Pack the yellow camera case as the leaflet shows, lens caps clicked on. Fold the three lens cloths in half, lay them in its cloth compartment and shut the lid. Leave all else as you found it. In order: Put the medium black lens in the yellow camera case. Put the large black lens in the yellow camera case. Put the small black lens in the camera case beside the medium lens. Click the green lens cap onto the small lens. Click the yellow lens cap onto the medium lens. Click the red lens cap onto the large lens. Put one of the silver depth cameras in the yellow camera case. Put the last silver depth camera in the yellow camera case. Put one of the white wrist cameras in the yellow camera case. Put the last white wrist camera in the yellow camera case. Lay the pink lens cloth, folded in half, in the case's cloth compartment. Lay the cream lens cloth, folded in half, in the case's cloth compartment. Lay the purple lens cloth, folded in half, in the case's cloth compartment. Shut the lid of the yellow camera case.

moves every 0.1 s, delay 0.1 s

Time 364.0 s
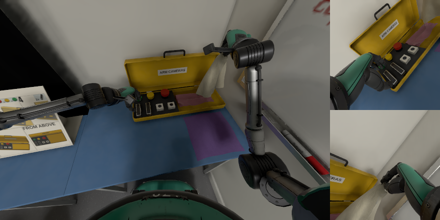C552 R560553369513577562516436575000t509550620i520553626m504562626r488550622l473552609e573591265 L461600338514598514477517404051t515486625i521420626m504420625r487420622l472418609e381546260 E500546

R490495492501501499500 L461502487502499508500
R493497495 L475501492501499506500
hold
hold
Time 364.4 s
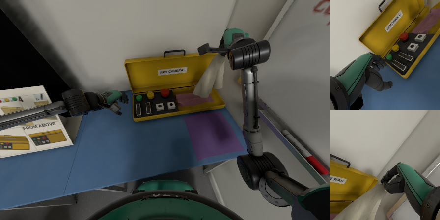C552 R557551366514576563517435575000t509550620i520553626m504562626r488550622l473552609e572592265 L448601333504598517477518404051t515486625i521420626m504420625r487420622l472418609e376541249 E500546

hold
L500500500
hold
hold
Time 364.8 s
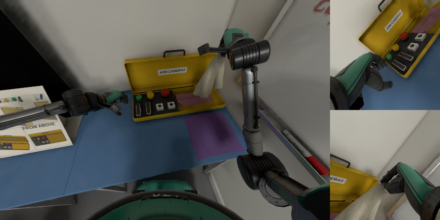C552 R557551366514577563517436575000t509550620i520553626m504562626r488550622l473552609e572592265 L448601333504599517477517404051t515486625i521420626m504420625r487420622l472418609e376541249 E500546

hold
hold
hold
hold
